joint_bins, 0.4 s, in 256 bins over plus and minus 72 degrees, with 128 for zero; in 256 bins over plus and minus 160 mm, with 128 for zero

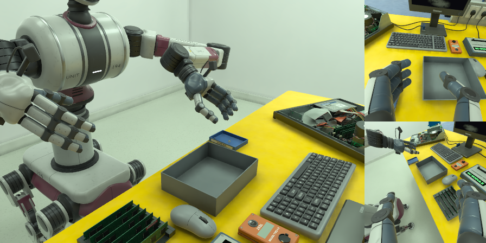R joints 144 83 76 109 -40 -63 47, 580 -280 260, 24 79 -56, 91 -38 -15, 126, tips 0 -75 145, 23 74 147, 0 74 147, -23 74 147. L joints 104 43 103 132 -148 -90 171, 665 132 156, 80 -5 -59, -4 -100 3, 60, tips 0 39 145, 23 -38 147, 0 -38 147, -23 -37 146. Torso joints 69. Camera 1079 -550 480, -58 71 -40, 77 64 0

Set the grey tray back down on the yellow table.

done
